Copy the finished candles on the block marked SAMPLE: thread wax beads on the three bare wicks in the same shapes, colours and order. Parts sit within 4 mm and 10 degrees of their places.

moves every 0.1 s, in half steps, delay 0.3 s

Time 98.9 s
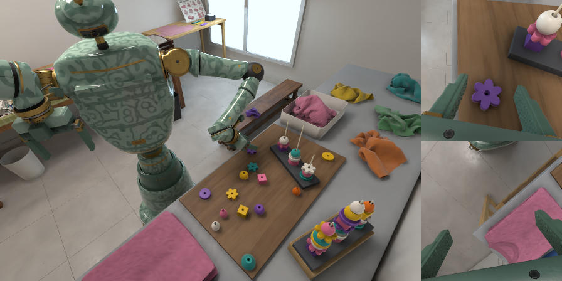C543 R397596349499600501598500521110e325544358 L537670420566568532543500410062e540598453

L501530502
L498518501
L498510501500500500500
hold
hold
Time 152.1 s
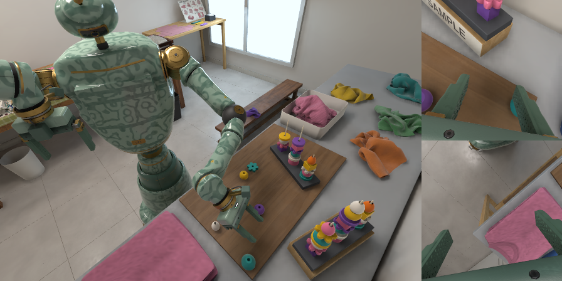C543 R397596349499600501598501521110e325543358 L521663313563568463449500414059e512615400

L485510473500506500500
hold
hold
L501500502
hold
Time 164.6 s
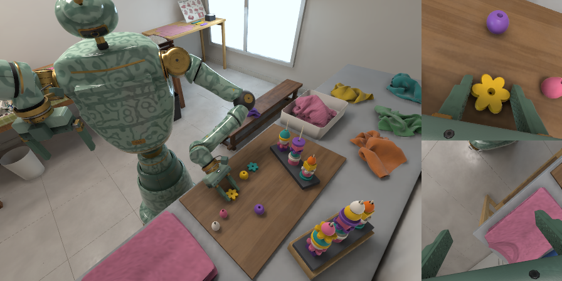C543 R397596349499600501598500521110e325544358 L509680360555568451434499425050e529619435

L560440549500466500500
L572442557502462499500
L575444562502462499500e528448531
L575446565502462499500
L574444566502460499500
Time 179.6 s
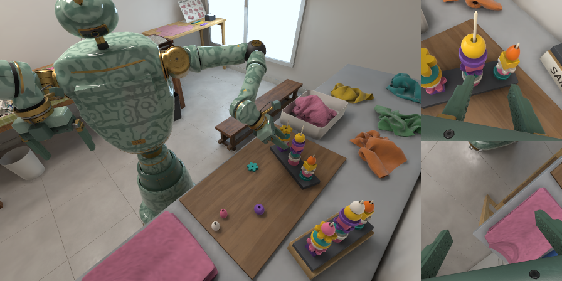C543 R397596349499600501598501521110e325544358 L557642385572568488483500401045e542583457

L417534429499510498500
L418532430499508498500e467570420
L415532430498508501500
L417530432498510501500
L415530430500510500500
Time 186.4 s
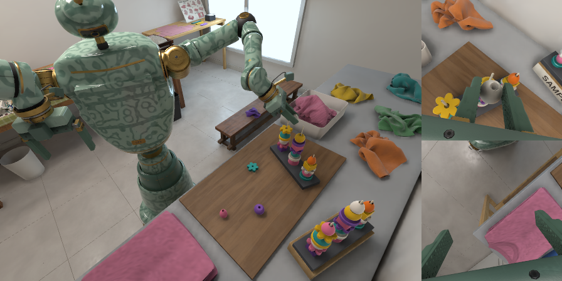C543 R397596349499600501598500521110e325544358 L574621397570568477469500405027e534559478

L516506494
L507508499
L501512502
L498522501
L497530500
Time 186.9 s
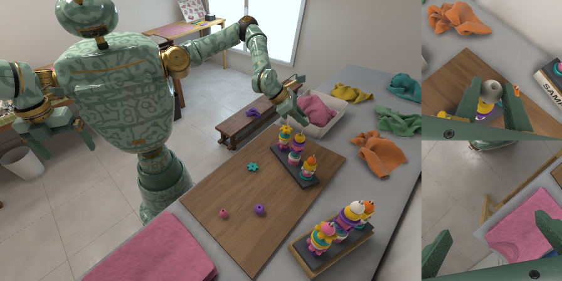C543 R397596349499600501598500521110e325544358 L580622395570568477469499405027e536561476

L498536501
L498538501
L498534501
L498530501
L498520501
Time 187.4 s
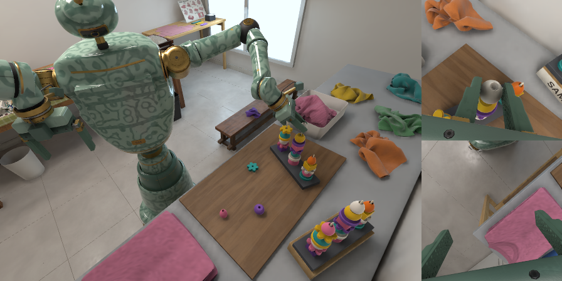C543 R397596349499600501598500521110e325544358 L580631395570568476469499405027e537563474

L498510501
hold
hold
hold
L500500500500500500500
hold
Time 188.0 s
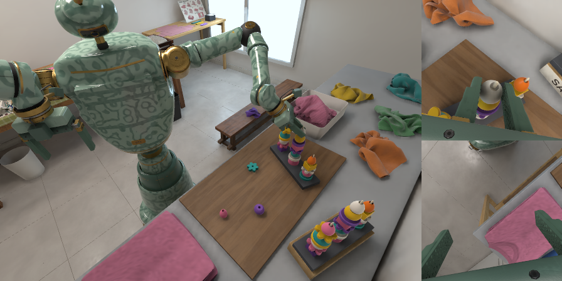C543 R397596349499600501598500521110e325544358 L580635395570567476469499405027e538565473

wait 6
L500500500500500500513
hold
hold
hold
L494494502
L476478509
L456466513
L439480499501502502500
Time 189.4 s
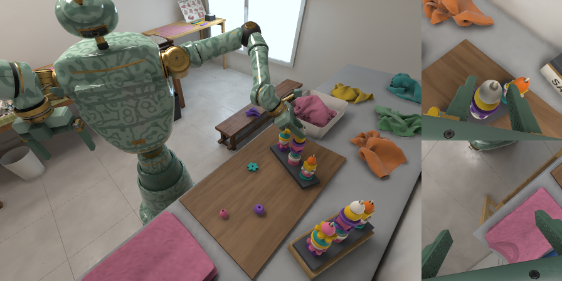C543 R397596349499600501598500521110e325544358 L580635395570568477469499405040e538565473

L431502480501504502504
L424522462500506500500
L419532450500508500500
L418538443500508500500
L422540441500508500500
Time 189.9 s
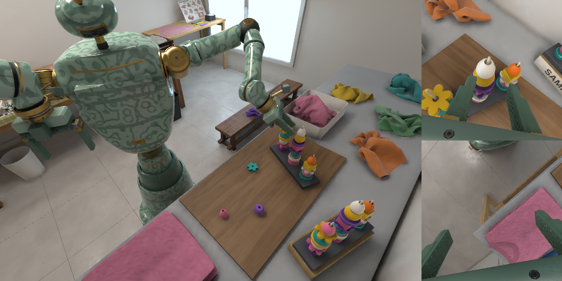C543 R397596349499600501598500521110e325543358 L566632394569568475467500406044e538565471

L423540439498508501500
L423540436498508501500
L423540436500510500500
L425540438499510498500e483582423
L425540438499508498500e477576423
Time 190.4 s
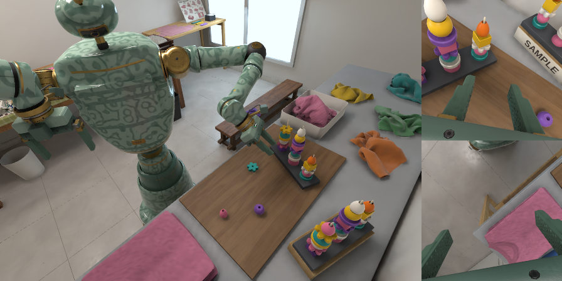C543 R397596349499600501598500521110e325543358 L545642378567568470460499408044e542588454

L425538438500508500500
L422538438500508500500
L420538439500510500500
L422538441498510501500
L423538442498508501500
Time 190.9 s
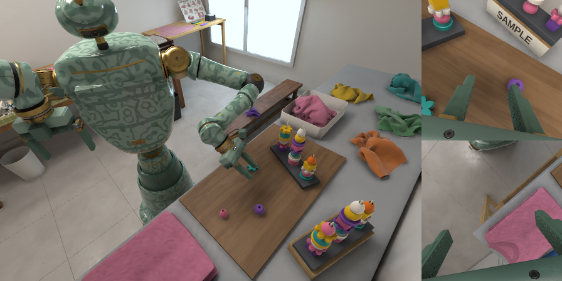C543 R397596349499600501598501521110e325544358 L524653361564568465453500412044e534609433

L425536445499508498500
L432532453499508498500
L449524464498506501500
L468516477498504501500
L484508490500504500500
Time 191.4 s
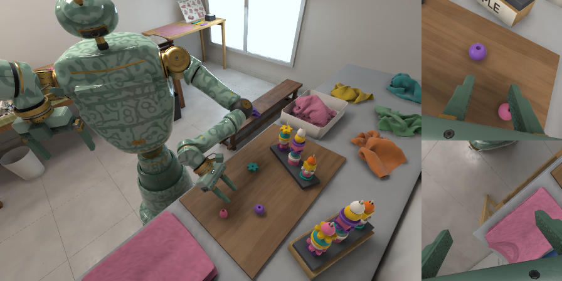C543 R397596349499600501598500521110e325544358 L503663346562567460446500416044e520622417

hold
hold
L501500502
hold
L503502500
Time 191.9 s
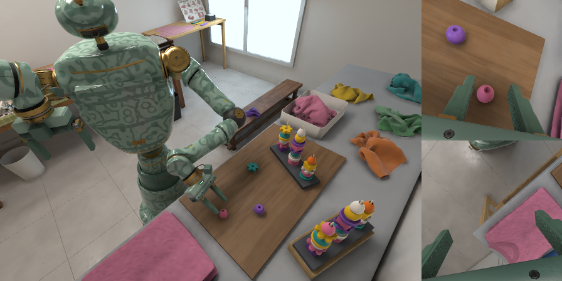C543 R397596349499600501598500521110e325544358 L497666341561568458444499417044e517624414

L504512499
L507526496
L510540494
L510546494
L506542498
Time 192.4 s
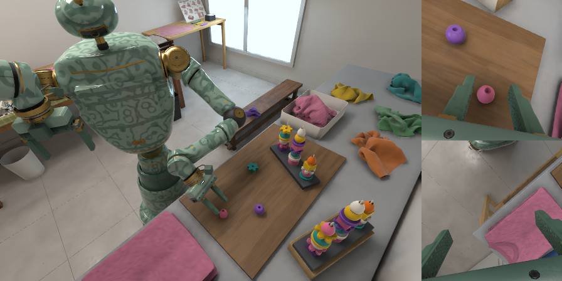C543 R397596349499600501598500521110e325544358 L498668341561567458444499417044e517624414

L501532502
L498518501
L498508501
hold
hold
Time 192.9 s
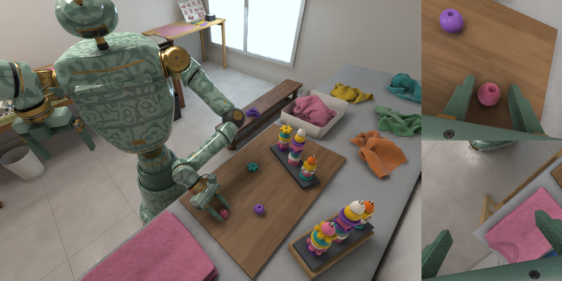C543 R397596349499600501598500521110e325544358 L500679340561567458444499417044e515625414

L500500500498500501472
hold
L500498500500500500500
hold
hold
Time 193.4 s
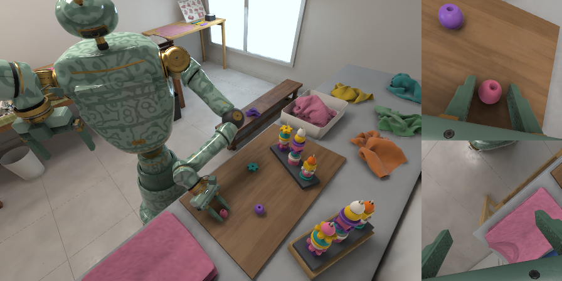C543 R397596349499600501598500521110e325544358 L500679340560568458444499417028e515626414

hold
L504480505500498500500
L512460514500496500500e515484506
L534452534500488500500
L555454556500482500500
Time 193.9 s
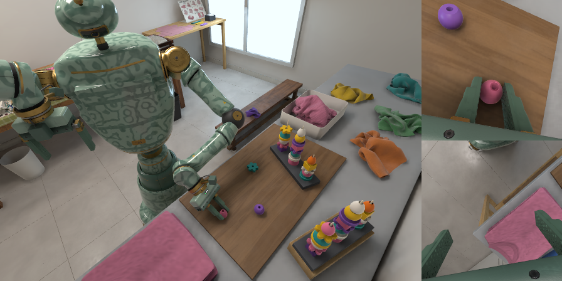C543 R397596349499600501598500521110e325544358 L500678340561568458444499417027e516625414

L568456568500478500500
L570456572502476499500
L569458573502476499500
L569458573502476499500
L570456574502474499500
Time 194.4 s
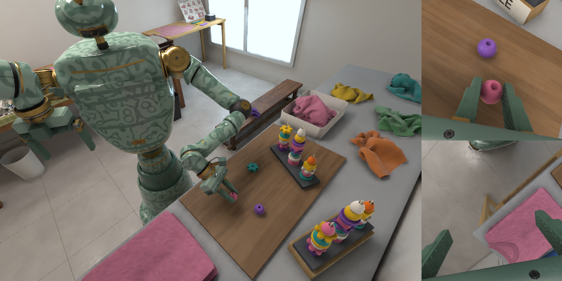C543 R397596349499600501598500521110e325544358 L514665354566568468457499410027e526619425

L569456576501474502500
L566454575500472500500
L566454575502472499500
L564454574502472499500
L563452575501472502500
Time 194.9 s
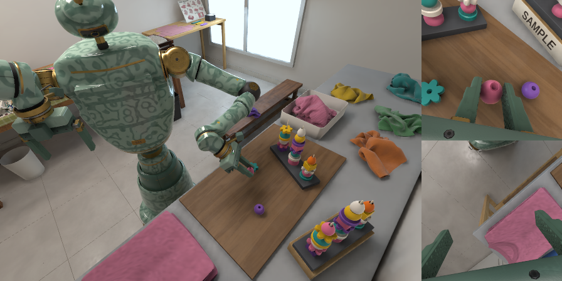C543 R397596349499600501598500521110e325544358 L532654373571568483479499402027e536607440

L563450578501470502500
L561450579503470500500
L558450579502470499500
L557450577500470500500
L554452574500470500500
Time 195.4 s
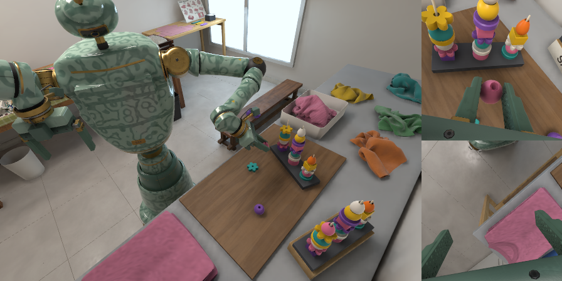C543 R397596349499600501598500521110e325544358 L548641393573568502504500400027e542588454

L549454568501472502500
L538466552501480502500
L527476535500486500500e492474528
L514488520e495492512
hold
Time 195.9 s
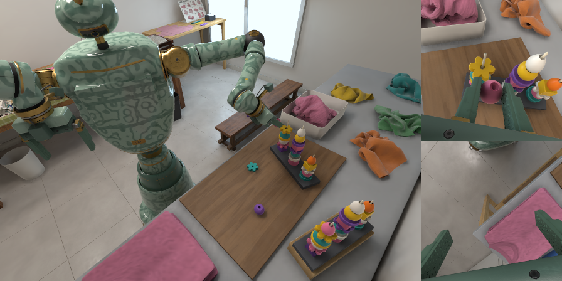C543 R397596349499600501598500521110e325544358 L562630411570568520528500404027e540569466

hold
hold
L515500506
L533500511
L541500515
L538500515500500500500
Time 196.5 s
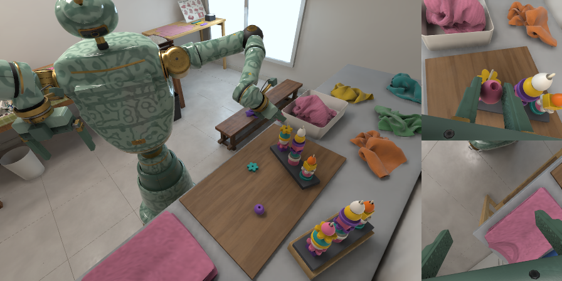C543 R397596349499600501598500521110e325544358 L564628413570568522530500405027e539567469

L527502511
L515504506
L507508502
L501514502
L498524501
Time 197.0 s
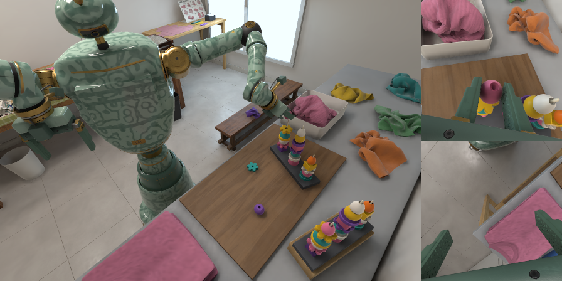C543 R397596349499600501598500521110e325544358 L573629416570568523531500405027e538564471

L500530500
L498536501
L498538501
L497536500
L498530501
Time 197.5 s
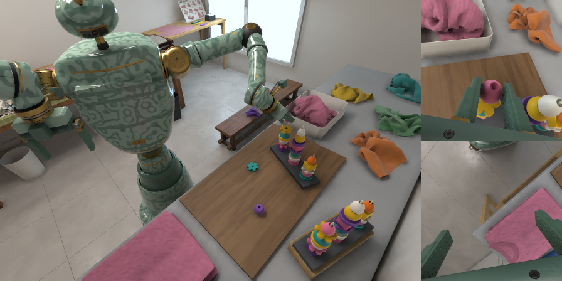C543 R397596349499600501598500521110e325544358 L574635416570568523531500405027e539567469

L498520501
L498510501
hold
L498502501
hold
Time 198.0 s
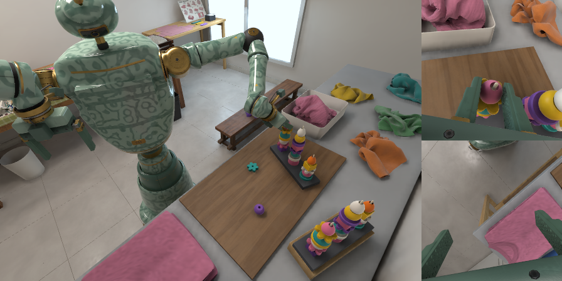C543 R397596349499600501598500521110e325544358 L573642416570568522531500405027e540570467

hold
L500500500500500500500
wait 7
L500500500500500500513
hold
hold
hold
L494492500
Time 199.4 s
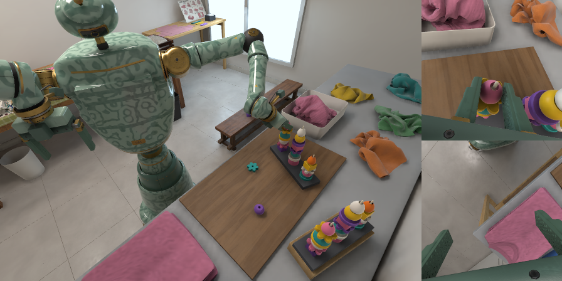C543 R397596349499600501598500521110e325544358 L573643416570568523531500405040e540570467

L474474493
L451456489
L439442489501500502500
L431434492501500502540
L428440492
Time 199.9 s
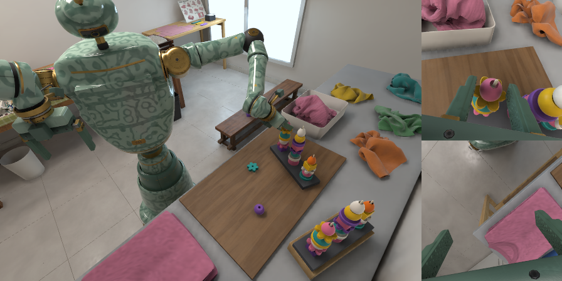C543 R397596349499600501598500521110e325544358 L570639415570568522530500405040e540569468

L430450491
L451474491
L475494492500498500500
L486504493
L488502495
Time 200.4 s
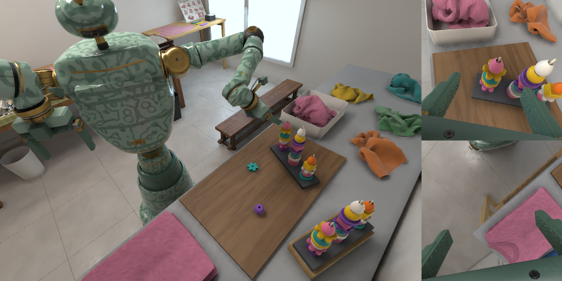C543 R397596349499600501598500521110e325544358 L552624413570568522530500405080e540569465

L485502494
L486502493
L486502493
Re500500500 L486502493e503508485
L485502492500502500500e504500483
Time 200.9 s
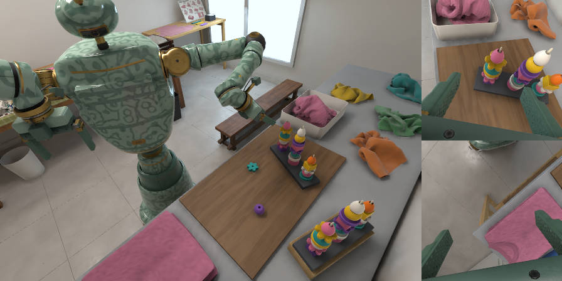C543 R397596349499600501598500521110e325544358 L548625411570568523531500405080e541574462

L486504493e504498483
Re499502498 L489504491500500500500e501498483
L489506491e503492479
Re499502498 L489508491e500486479
L489508491
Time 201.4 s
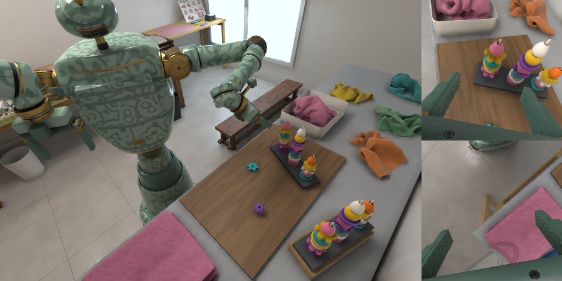C543 R397596349499600501598500521110e325544358 L545626409570568523530500405080e542575458

L494504492
hold
hold
hold
hold
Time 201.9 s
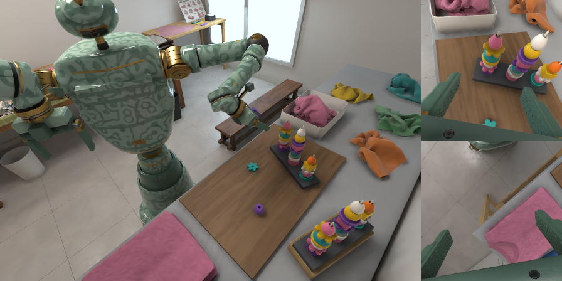C543 R397596349499600501598500521110e325544358 L543627407570568523531501405080e542571453

hold
hold
hold
hold
hold
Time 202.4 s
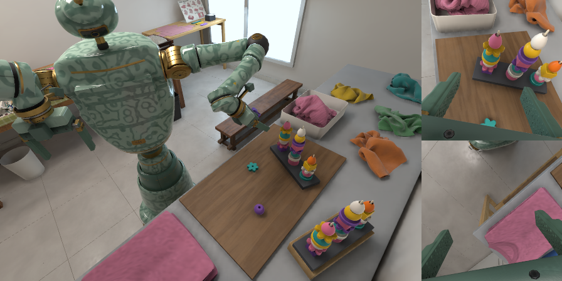C543 R397596349499600501598500521110e325544358 L543627407570568523531500405080e542571453

hold
hold
hold
hold
hold
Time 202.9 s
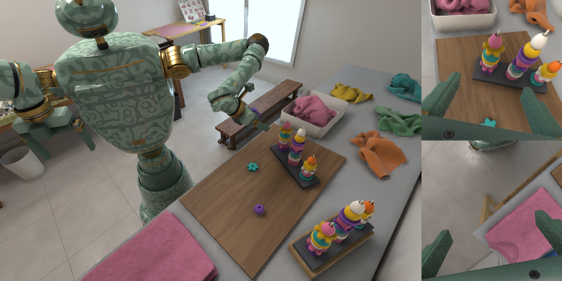C543 R397596349499600501598500521110e325544358 L543627407570568523531500405080e542571453

done
